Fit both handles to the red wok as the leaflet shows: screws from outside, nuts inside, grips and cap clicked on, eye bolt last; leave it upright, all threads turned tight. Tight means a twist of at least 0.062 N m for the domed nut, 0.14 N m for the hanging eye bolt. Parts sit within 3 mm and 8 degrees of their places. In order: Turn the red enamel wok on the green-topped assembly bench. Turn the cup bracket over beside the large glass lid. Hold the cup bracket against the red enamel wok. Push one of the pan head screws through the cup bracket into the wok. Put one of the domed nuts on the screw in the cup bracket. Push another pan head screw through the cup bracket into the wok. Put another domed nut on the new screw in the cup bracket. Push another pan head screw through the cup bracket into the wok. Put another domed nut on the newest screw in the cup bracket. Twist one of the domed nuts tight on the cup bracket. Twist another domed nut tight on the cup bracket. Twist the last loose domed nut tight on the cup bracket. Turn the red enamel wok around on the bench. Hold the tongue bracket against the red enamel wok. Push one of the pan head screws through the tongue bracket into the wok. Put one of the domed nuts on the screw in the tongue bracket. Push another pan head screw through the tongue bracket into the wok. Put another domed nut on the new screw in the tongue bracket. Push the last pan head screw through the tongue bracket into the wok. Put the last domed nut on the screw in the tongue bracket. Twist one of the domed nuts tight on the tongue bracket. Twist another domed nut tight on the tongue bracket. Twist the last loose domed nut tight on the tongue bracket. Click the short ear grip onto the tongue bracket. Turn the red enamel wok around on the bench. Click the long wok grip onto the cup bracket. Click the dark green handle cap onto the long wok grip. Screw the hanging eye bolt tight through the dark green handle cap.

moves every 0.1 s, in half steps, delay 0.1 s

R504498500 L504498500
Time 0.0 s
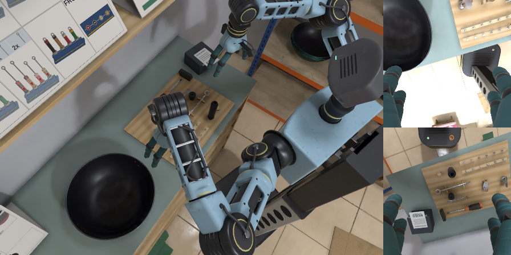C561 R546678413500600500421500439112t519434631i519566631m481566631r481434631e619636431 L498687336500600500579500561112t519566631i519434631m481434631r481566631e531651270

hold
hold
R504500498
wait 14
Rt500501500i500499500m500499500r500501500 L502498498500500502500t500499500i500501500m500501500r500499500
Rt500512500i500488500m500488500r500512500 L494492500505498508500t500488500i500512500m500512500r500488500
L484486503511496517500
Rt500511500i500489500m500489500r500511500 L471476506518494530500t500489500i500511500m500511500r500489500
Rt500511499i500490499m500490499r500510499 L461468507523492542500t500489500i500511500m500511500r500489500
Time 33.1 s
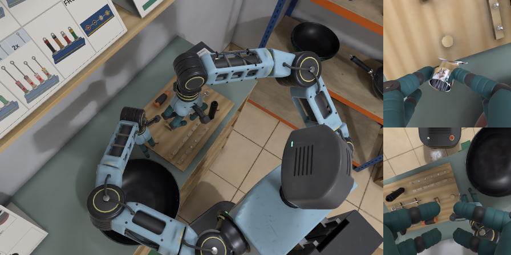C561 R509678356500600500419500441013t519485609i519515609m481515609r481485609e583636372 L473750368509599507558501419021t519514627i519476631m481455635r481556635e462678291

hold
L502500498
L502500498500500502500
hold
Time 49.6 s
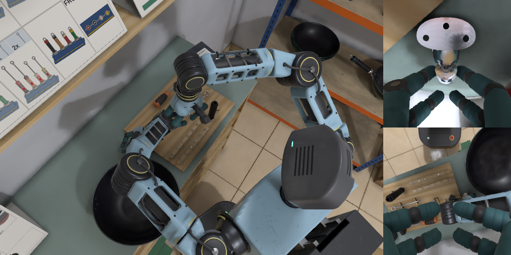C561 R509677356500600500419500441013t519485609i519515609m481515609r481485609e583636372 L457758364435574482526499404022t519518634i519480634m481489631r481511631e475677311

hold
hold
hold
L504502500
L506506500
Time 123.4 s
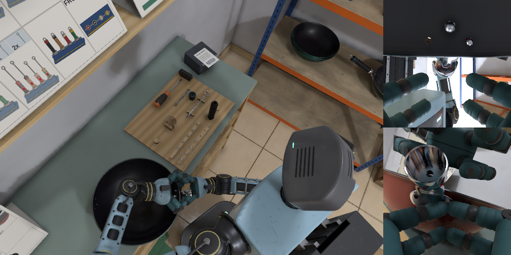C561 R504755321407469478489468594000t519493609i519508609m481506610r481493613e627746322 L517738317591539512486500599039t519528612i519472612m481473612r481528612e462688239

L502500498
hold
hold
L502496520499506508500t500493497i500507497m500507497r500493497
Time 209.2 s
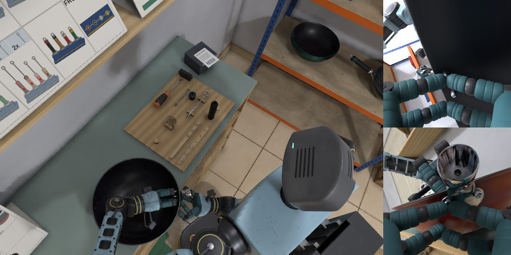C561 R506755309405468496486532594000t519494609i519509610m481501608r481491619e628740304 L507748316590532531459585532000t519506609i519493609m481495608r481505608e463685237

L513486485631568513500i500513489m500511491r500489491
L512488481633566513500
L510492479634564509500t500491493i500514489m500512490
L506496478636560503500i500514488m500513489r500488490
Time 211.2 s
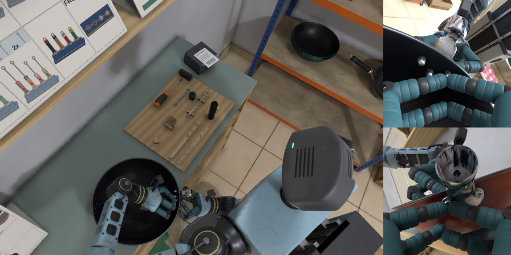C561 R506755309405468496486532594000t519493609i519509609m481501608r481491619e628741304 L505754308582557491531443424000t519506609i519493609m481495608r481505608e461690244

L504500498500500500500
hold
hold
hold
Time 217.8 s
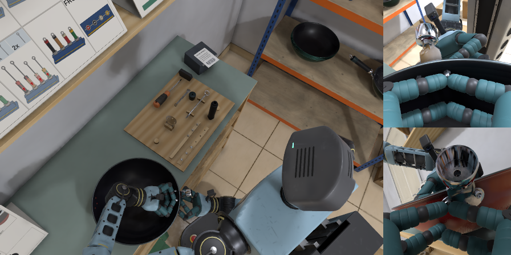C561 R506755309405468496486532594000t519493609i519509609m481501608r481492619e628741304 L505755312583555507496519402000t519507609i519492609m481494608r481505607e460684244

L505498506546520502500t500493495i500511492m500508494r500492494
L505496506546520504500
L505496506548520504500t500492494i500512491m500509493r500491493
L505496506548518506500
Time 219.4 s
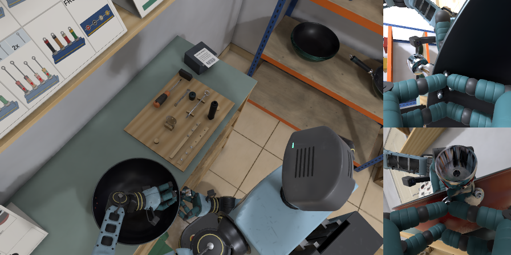C561 R506755309405468496486532594000t519494609i519509609m481501608r481491619e628740304 L506751316586544526462589474000t519507609i519492609m481495607r481505607e462685238

L506496500532514501500i500518482m500515486r500485486
hold
Lt500487489i500519481m500516485r500484485
L504500500502500500500
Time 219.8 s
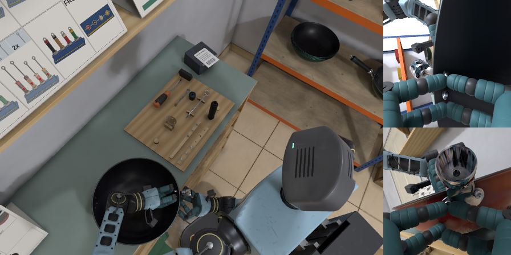C561 R506755309405468496486532594000t519494609i519509609m481501608r481491619e628740304 L506751316588540527461592493000t519507609i519493609m481495607r481504607e462686238

Lt500487488i500520480m500517483r500484484
Rm500498499
Li500520479m500517482r500483482
L504498500508502501500
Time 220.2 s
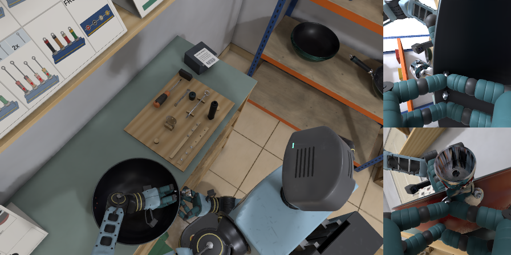C561 R506755309405468496486532594000t519495608i519508609m481501608r481491619e628741304 L506751316588540527460592493000t519506609i519493609m481495607r481504607e462686238

Rm500498499r500501500 L506496500522508502500t500486487i500521478m500518481r500482481
L506494500536514501500e498500506
L508494499544518502500t500485486i500522476m500519480r500482480
L508492499548518502500
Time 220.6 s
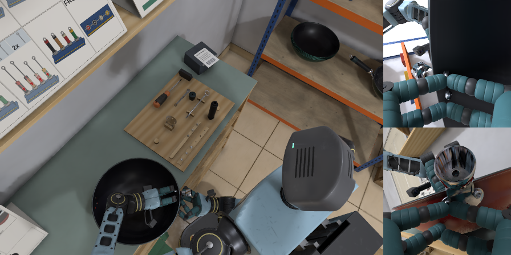C561 R506755309405468496486532594000t519495608i519508609m481501608r481491619e628741304 L507750316589537527460591506000t519506609i519493609m481495607r481504607e462686238

Rm500498499 L508492499548518502500t500485485i500522475m500519479r500481479
L508492497548520502500
L508494497548522502500i500523474m500520478r500480478
L508494497548522502500t500484484i500523473m500520477r500480477
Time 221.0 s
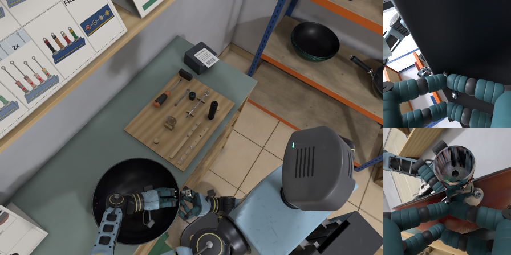C561 R506755309405468496486532594000t519495608i519508609m481500608r481491620e628740304 L507749316591531527461585534000t519507609i519493609m481495607r481504607e462687239

L506494496548522502500
L506494495548524502500t500483483i500523472m500521476r500480476
Rm500498499r500501500 L506494495548524502500
L506494495548524502500t500483482i500524470m500521474r500479475
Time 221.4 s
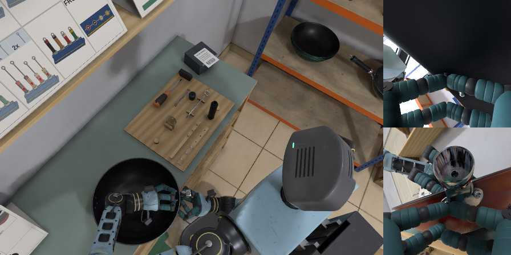C561 R506755309405468496486532594000t519495608i519508609m481500608r481491620e628740304 L508748315594526523465574557000t519507609i519493609m481495607r481504607e461688241

L506494495548524504500
L506496495542520503500
L506498496528514502500
Rr500501500
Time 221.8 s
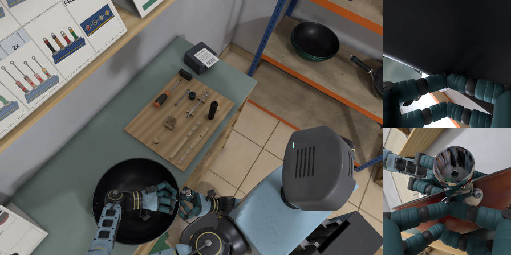C561 R506755309405468496486532594000t519495608i519508609m481500608r481491620e628740304 L508747314596522516474554580000t519507609i519493609m481495607r481504607e461689243

Rr500501500
Rr500501500
Rr500501500 L504500500
Rr500501500 L504500500502500500500
Rr500501500 L504500498514506501500
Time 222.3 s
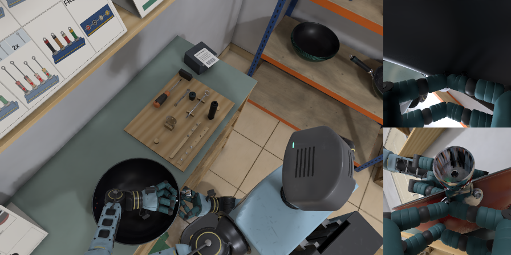C561 R506755309405468496486532594000t519495608i519508609m481500608r481491620e628740304 L508746314596522515476551583000t519507609i519493609m481495607r481504607e461690244

Rr500501500 L504498496528514502500e497500510
Rr500501500 L506498495540520503500
Rr500501500 L507498493546522502500
Rr500501500 L505498492548522502500
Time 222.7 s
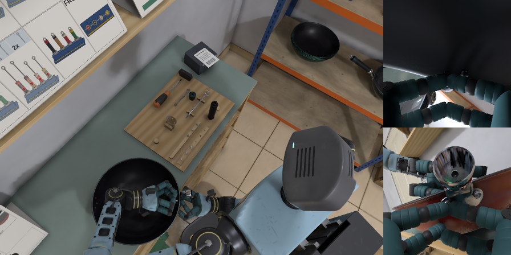C561 R506755309405468496486532594000t519495608i519508609m481500608r481491620e628740304 L509746313597521511481538591000t519507609i519493609m481495607r481504607e460690245

Rm500498499r500501500 L505498492548520500500
Rr500501500 L505498492550520500500
Rr500500499 L505500492550520498500
Rr500500499 L503500490550520498500
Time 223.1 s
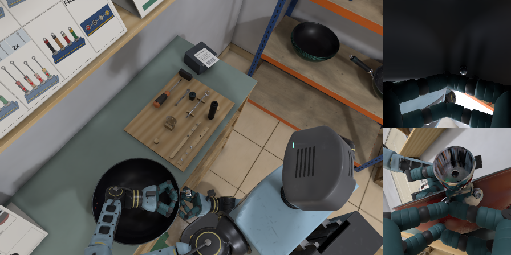C561 R506755309405468496486532594000t519495608i519508609m481500608r481491620e628740304 L509746312598519506491515598000t519507609i519493609m481495607r481504607e460691246

Rr500501500 L503502490550522498500
Rm500498499r500501500 L503502492548522498500
Rm500498499r500501500 L503502492548522498500
L503502492548522498500e497502516
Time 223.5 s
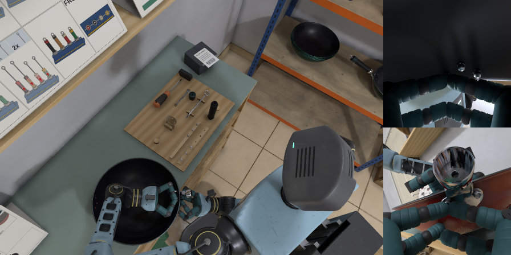C561 R506755309405468496486532594000t519495608i519508609m481500607r481490620e628740304 L509746310598518500502487599000t519507609i519493609m481495607r481504607e460692248

Rm500498499 L503504492548522500500
L502502494536516499500
Rm500498499
hold
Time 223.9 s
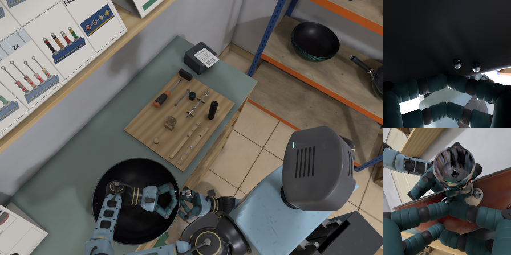C561 R506755309405468496486532594000t519495608i519508609m481499607r481490620e628740304 L509746309598518493514461591000t519507609i519493609m481495607r481504607e460692250

Rm500498499 L504502500502502500500
Rr500501500
Rm500498499
L504500500t500489491i500516485m500514487r500486487
Rm500498499 Lt500499499i500502499m500501499r500499499
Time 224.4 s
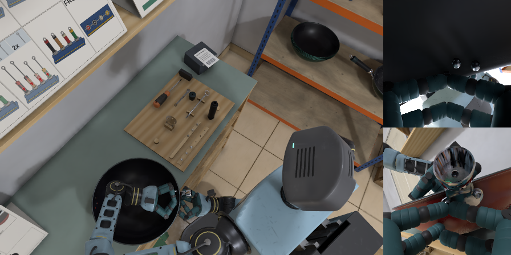C561 R506755309405468496486532594000t519495608i519508609m481499607r481490620e628740304 L508746309598518492514458590000t519507609i519493609m481495607r481504607e460693250

Rm500498499 Lt500502500i500498500m500498500r500502500
Lt500504500i500496500m500496500r500504500
Rm500498499 Lt500507500i500492500m500494500r500506500
Rr500501500 Lt500507500i500492500m500494500r500506500
Rm500498499 Lt500504500i500496500m500495501r500505501
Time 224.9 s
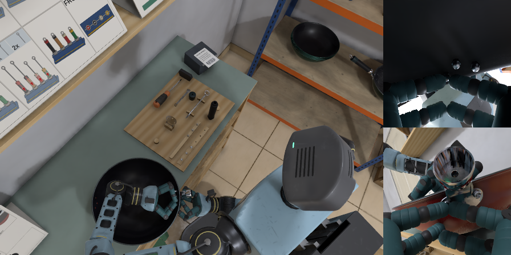C561 R506755309405468496486532594000t519495608i519508609m481498606r481490620e628740304 L509746309598518492515459590005t519510609i519489609m481491608r481508608e460693251

Rm500498499
Rm500498499r500501500 Lr500502501
Rm500498499
Rm500498499 L502500502490494501500
Rm500498499 L500498504470484502500
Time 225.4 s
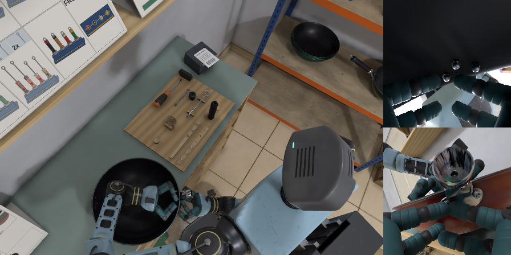C561 R506755309405468496486532594000t519495608i519508609m481497606r481489620e628740304 L509746309598518492515459590013t519514609i519485609m481486609r481513609e460693251

Rm500498499 L499496508450472500500
Rm500498499 L499494510438466501500
Rm500498499 L499496512422460502500
Rr500501500 L501498516402454502500
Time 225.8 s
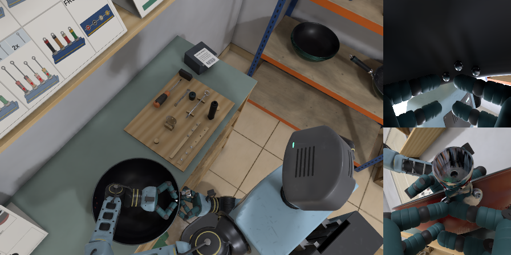C561 R506755309405468496486532594000t519495608i519508609m481496606r481489620e628740304 L508746310598517498506475597013t519514609i519485609m481486609r481514609e460692248

Rm500498499 L498502520382446498500
L496504522370438491500
Rm500498499 L494508520367432485500
L493512515367428483500t500500501
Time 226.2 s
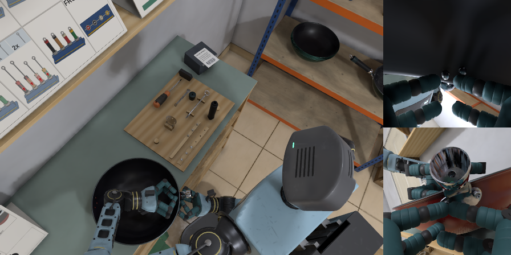C561 R506755309405468496485532594000t519495608i519508609m481496605r481489620e628740304 L508746313596522516477537590012t519514608i519485609m481486609r481514609e461689243

Rm500498499r500501500 L493516511367430485500
L493518507367434487500
Rm500498499 L494518504364440489500
L494520500362442489500
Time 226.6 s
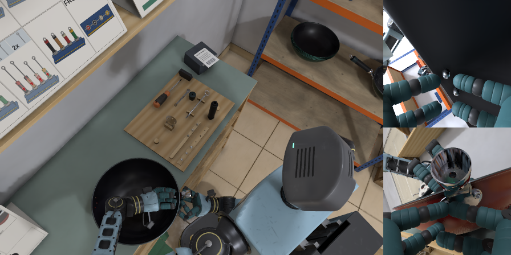C561 R506755309405468496485532594000t519495608i519508609m481495605r481489621e628740304 L506749316589533532458587528012t519514609i519485609m481486609r481514609e463686236

Rm500498499 L494520498363446487500
Rr500501500 L495520494361450483500e486492527
Rm500498499 L497518488359450479500
L499516484359448479500
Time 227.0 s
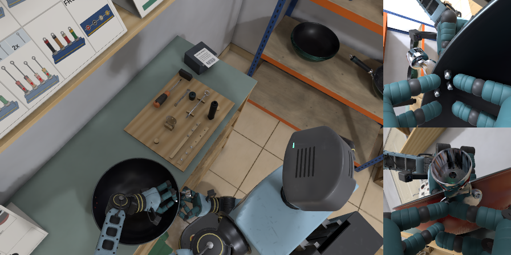C561 R506755309405468496486532594000t519495608i519508609m481494604r481489621e628740304 L505752315583549527469580449012t519514609i519485609m481486609r481514609e463685236

Rm500498499 L502512480361444483500
Rr500501499 L504508478360442493500
L504502478380450498500
Rm500498499 L503500486420466502500
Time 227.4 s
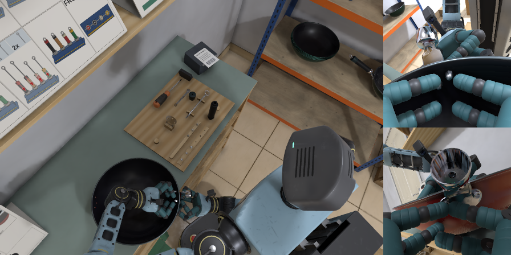C561 R506755309405468496486532594000t519495608i519508609m481493604r481489621e628740304 L505755313583554512495530405012t519514609i519485609m481486609r481514609e461684242

Rr500501500
Rm500498499r500501500 L502500496486494501500
hold
Rm500498499
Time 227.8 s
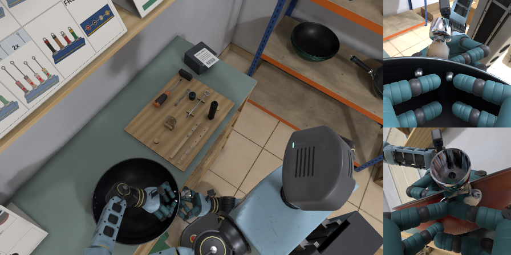C561 R506755309405468496486532594000t519495608i519508609m481493604r481488621e628740304 L505755310582557503513486402012t519514609i519485609m481486609r481514609e460684244

Rr500501500
Rm500498499 L502498500502502500500t500495500i500504501m500504501r500496501
L502500500512510499500
Rm500498499 L502500502522518500500t500495500i500505500m500505500r500495500
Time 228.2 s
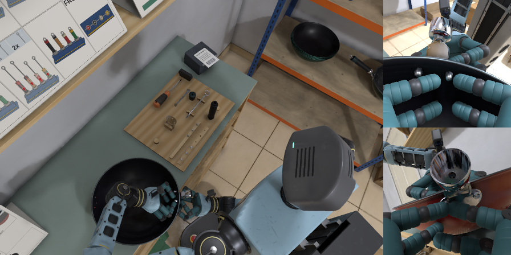C561 R506755309405468496486532594000t519495608i519508609m481492603r481488621e628740304 L505755310582557503513486402011t519513609i519486609m481487609r481513609e460684244

L502502500522518500500t500495500i500505500m500505500r500495500
Rm500498499 Lt500500499i500505500m500505500r500495500
L502500500t500501500i500505500m500505500r500495500
Rm500498499r500501500 Lt500497498i500504497m500504497r500496497
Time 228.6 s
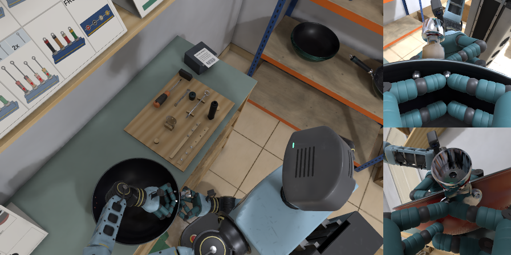C561 R506755309405468496486532594000t519495608i519508609m481491603r481488621e628740304 L505755310582557502505495400001t519508609i519491609m481492609r481508609e460684244

Rr500501500
Rm500498498 Lt500495498
Lm500503497r500497497
L502500500502500500500i500504497m500504497r500496497
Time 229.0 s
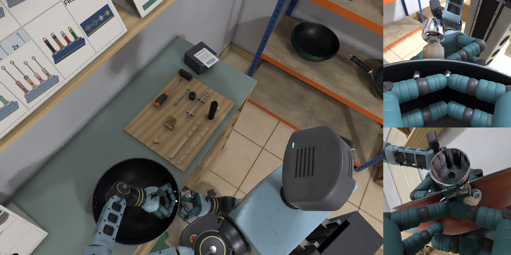C561 R506755309405468496486532594000t519495608i519508609m481490602r481487621e628740304 L504755310582557501504497400000t519507609i519492609m481494609r481506609e460684244

Rm500498499 L502500502514504499500t500496498i500506497
L504500504528510498500i500506495m500505496r500495496
Rm500498499 L504500506538516499500
Rr500501500 L505500508544520500500t500495496i500508494m500506495r500493495
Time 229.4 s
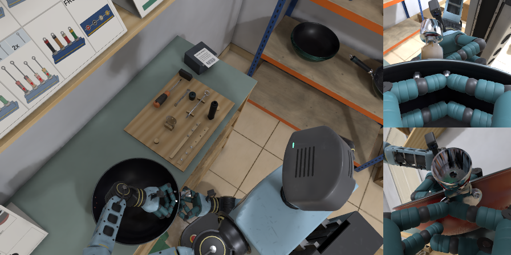C561 R506755309405468496486532594000t519495608i519508609m481489601r481487621e628740304 L504755310583556503502503400000t519506609i519492609m481494608r481506608e460684244

Rm500498499 L505498508546520500500
L505498508546520500500t500494496i500509494m500507495r500493495
L505498508546520500500i500510493m500508494r500492494
Rm500498499 L505498506546520502500
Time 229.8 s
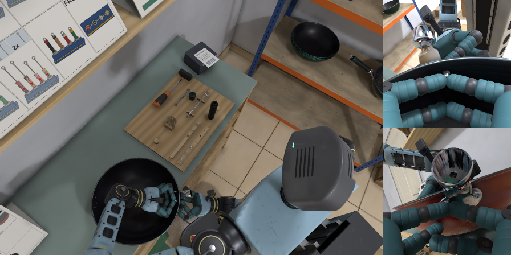C561 R506755309405468496486532594000t519495608i519508609m481488600r481487621e628740304 L505755312583555507493524403000t519506609i519492609m481494608r481505608e460685243

L505496506548518504500t500493495i500511492m500509493r500491493
Rr500501500 L505494506548518506500
Rm500498499 L505494506548518506500i500512490m500510492r500490492
L506494504548518506500
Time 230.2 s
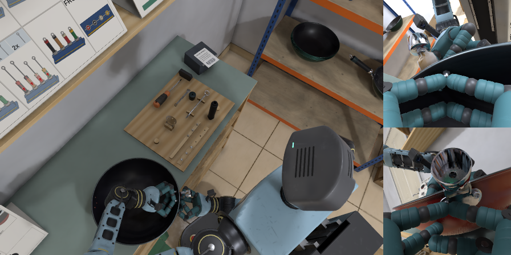C561 R506755309405468496486532594000t519495608i519508609m481487600r481487621e628740304 L505755313584553513481551416000t519506609i519492609m481495608r481505608e461685241

L506494504548518506500t500492493i500513489m500511491r500489491
Rr500501500 L506494504548516506500
L508494505548516506500
L508492505548516504500t500491493i500515488m500512490r500488490
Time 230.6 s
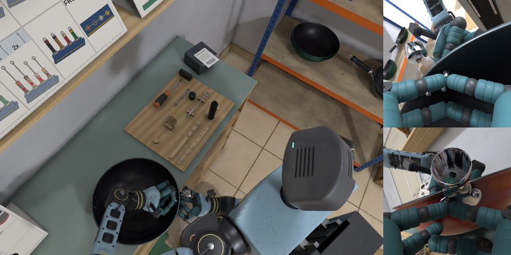C561 R506755309405468496486532594000t519495608i519508609m481487600r481487621e628740304 L505754314584552518473568432000t519506609i519492609m481495608r481505608e462685239

L508492503548516504500
L508492503548518504500t500490492i500515487m500513489r500487489
Rr500501500 L508492503548518504500i500516486m500513488r500487488
L508494503546518502500
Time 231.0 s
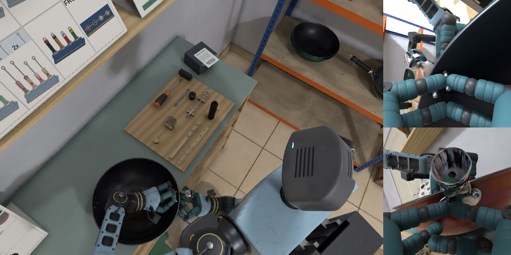C561 R506755309405468496485532594000t519495608i519508609m481487600r481487621e628740304 L505752315585547524465584458000t519506609i519492609m481495608r481505608e463686238

L508494501546518502500t500489491i500517485m500514487r500486487
Rm500498499 L508494501546520502500
L508492501546520502500t500488490i500518484m500515486r500485486
Rr500501500 L508492501546518502500
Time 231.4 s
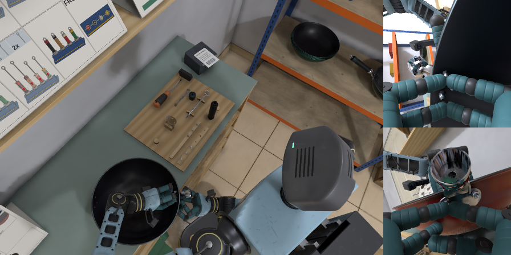C561 R506755309405468496486532594000t519495608i519508609m481487600r481487621e628740304 L506751316587542526461591484000t519506609i519492609m481495607r481505608e463686237

Rm500498498 L506494500534514501500i500518482m500516485r500484485
hold
Lt500487489i500519481m500516484r500484484
L504500498t500487488m500517483r500483483
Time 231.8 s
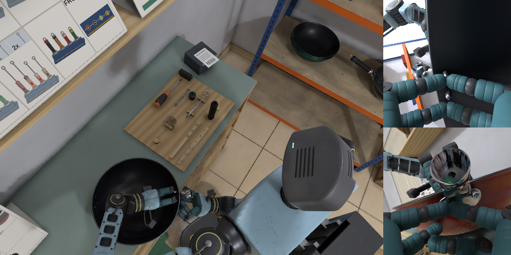C561 R506755309405468496486532594000t519495608i519508609m481486599r481486621e628740304 L506750316589537527460591506000t519506609i519492609m481495607r481505608e462687238

Li500520480
Rr500501500 Lt500486487i500520479m500517482r500482482
L504500498508502501500
L506498498522508502500i500521478m500518481r500482481
L506494498536512501500
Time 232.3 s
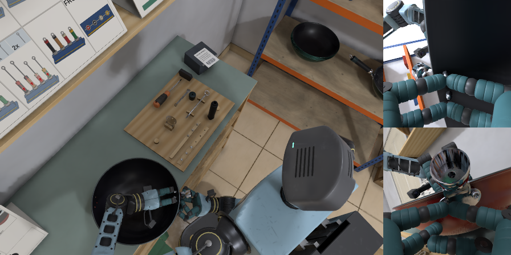C561 R506755309405468496486532594000t519495608i519508609m481486599r481486621e628740304 L506750316589537527460591508000t519506609i519492609m481495607r481504608e462687238

L506494498546516502500t500485486i500522477m500519480r500481480e498502506
Rr500501500 L506494496548518502500
L506494496550520502500t500485485i500522475m500519478r500481478
L506494496550522502500
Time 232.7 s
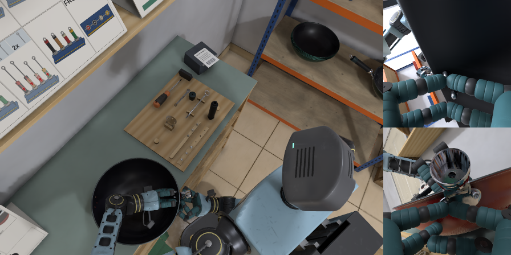C561 R506755309405468496486532594000t519495608i519508609m481486599r481486621e628741304 L507749315591532527461587530000t519506609i519492609m481495607r481504608e462687239

L508494497550524502500t500484484i500523474m500520477r500480477
L506496496548524502500
Rr500501500 L506496495548524504500
Rr500501500 L506496495548524504500t500483483i500523473m500521476r500479476
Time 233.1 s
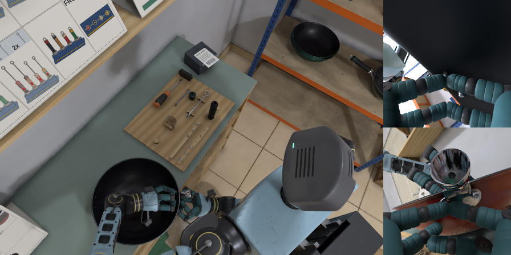C561 R506755309405468496486532594000t519495608i519508609m481486599r481486621e628741304 L507748315594526523466575557000t519507609i519492608m481495607r481504607e462688241

Rr500501500 L506496495550524504500
Rr500501500 L506496495550524502500t500483482i500524472m500521475r500479474
L507498493550524502500
Rr500501500 L506498495542520503500
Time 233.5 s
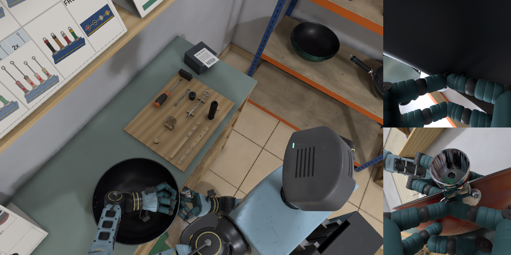C561 R506755309405468496486532594000t519495608i519508609m481486599r481486621e628741304 L508747313596523517473556578000t519507609i519492608m481496607r481504607e461690243

Rr500501500 L504500496528514502500
Rr500501500
hold
hold
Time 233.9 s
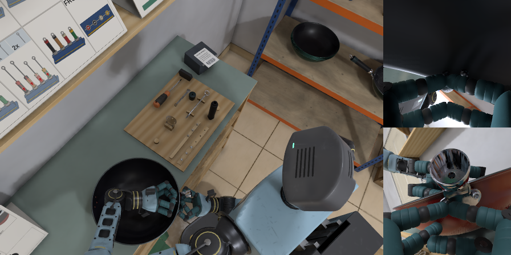C561 R506755309405468496485532594000t519495608i519508609m481486599r481486621e628741304 L508746313597521512481540589000t519507609i519492608m481496607r481504607e461690244

Rr500501500
Rr500501500 L504502500502500500500
Rr500501500 L504502498510504501500
Rr500501500 L504502496520508502500
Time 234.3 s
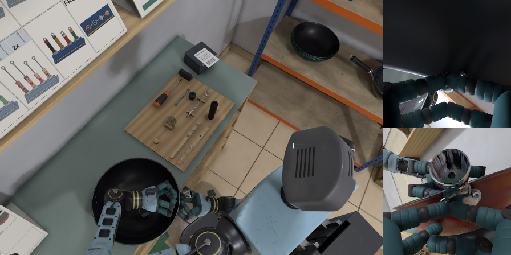C561 R506755309405468496486532594000t519495608i519508609m481486599r481486621e628741304 L508746313597521511481539590000t519507609i519492608m481496607r481504607e461690244

Rr500501500 L504500496528512502500
Rr500501500 L504500494532514501500e497500510
Rr500501500 L502500496526510500500
Rr500501500
